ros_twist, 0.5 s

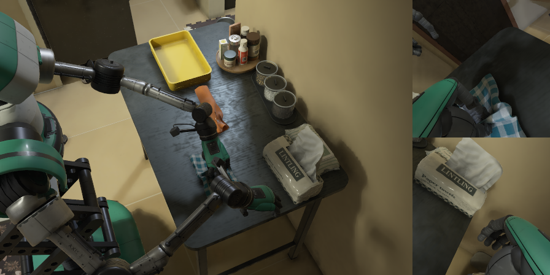R 585 -335 121, 1 -1 -100, 100 0 1, 56, tips 15 12 124, 21 82 126, 4 82 125, -13 82 122, -28 85 109. L 534 -115 20, 1 -2 -100, -1 100 -2, 2, tips 14 -33 126, 21 -48 125, 4 -51 126, -12 -47 122, -28 -49 109. Base. Camera 278 -775 1127, 21 58 -79, 93 -37 -2

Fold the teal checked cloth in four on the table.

right_twist: {linear: {x: 0.000, y: 0.000, z: 0.000}, angular: {x: 0.00, y: 0.00, z: 0.00}}
right_gripper: {position: 0.055}
right_thumb: {thumb_x: 0.000, thumb_y: 0.000, thumb_z: 0.000}
right_index: {index_x: 0.000, index_y: 0.000, index_z: 0.000}
right_middle: {middle_x: 0.000, middle_y: 0.000, middle_z: 0.000}
right_ring: {ring_x: 0.000, ring_y: 0.000, ring_z: 0.000}
right_little: {little_x: 0.000, little_y: 0.000, little_z: 0.000}
left_twist: {linear: {x: 0.000, y: 0.013, z: 0.066}, angular: {x: 0.00, y: 0.00, z: 0.00}}
left_gripper: {position: 0.000}
left_thumb: {thumb_x: 0.003, thumb_y: -0.034, thumb_z: -0.012}
left_index: {index_x: -0.002, index_y: 0.013, index_z: -0.006}
left_middle: {middle_x: 0.001, middle_y: 0.003, middle_z: -0.004}
left_ring: {ring_x: 0.000, ring_y: 0.000, ring_z: 0.000}
left_little: {little_x: 0.000, little_y: 0.000, little_z: 0.000}
cmd_vel: {linear: {x: 0.000, y: 0.000}, angular: {z: 0.000}}
